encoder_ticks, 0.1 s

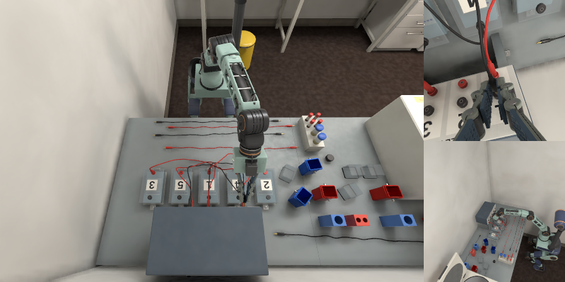R joints -9 37 5 52 -11 57 15, 768 117 210, 57 0 -82, 0 100 0, 10. Torso joints 136. Base. Camera 887 5 889, -44 0 -90, 0 100 0
1944,2465,2101,2645,1919,2700,2219,10,136,0,0,2048

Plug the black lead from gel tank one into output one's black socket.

1945,2503,2102,2584,1920,2720,2211,0,136,0,0,2048
